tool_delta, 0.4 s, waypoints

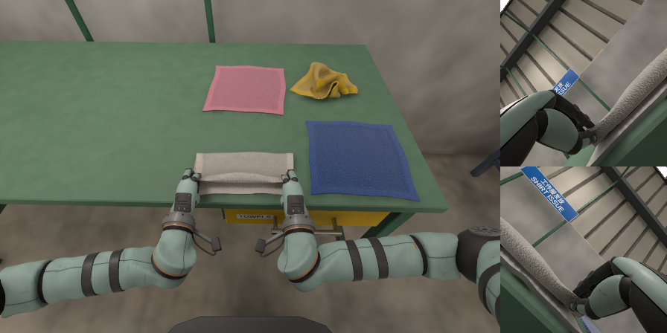R 87 493 323, 1 59 81, 1 -81 59, 2, tips 12 31 105, 18 46 106, 6 47 106. L -130 494 327, 1 59 81, -1 81 -59, 0, tips 13 -33 104, 18 -47 106, 2 -44 105. Base. Head 0 45. Camera 1342, 0 80 60, 100 0 0

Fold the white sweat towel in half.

R500500500502500500524t500489499i500512499m498511499 L500500500499500500527t500513500i500488499m501485500 B500500500 E500501
